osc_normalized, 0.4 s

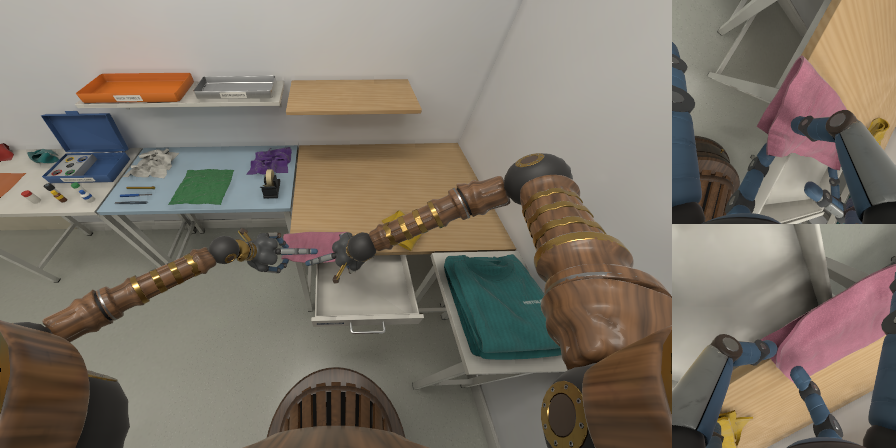R 613 -34 818, 45 14 -88, 85 25 47, 32, tips 0 -26 179, 146 0 157, 0 25 179, -146 0 157. L 615 201 817, 43 -44 -79, 89 3 46, 32, tips 0 26 179, 143 0 160, 0 -26 179, -146 0 158. Base. Head 0 52. Camera 112 2 1659, 61 0 -79, 0 -100 0

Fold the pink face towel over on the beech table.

[-0.056, -0.004, 0.083, 0.000, 0.000, 0.000, 0.63, 0.000, -0.012, 0.000, 0.000, 0.000, 0.000, 0.000, 0.008, 0.000, 0.000, 0.000, 0.000, -0.061, 0.011, 0.101, 0.006, -0.005, 0.000, 0.63, 0.000, 0.009, 0.000, 0.000, 0.000, 0.000, 0.000, -0.013, 0.000, 0.000, 0.000, 0.000, 0.000, 0.000, 0.000, 0.000, 0.000]
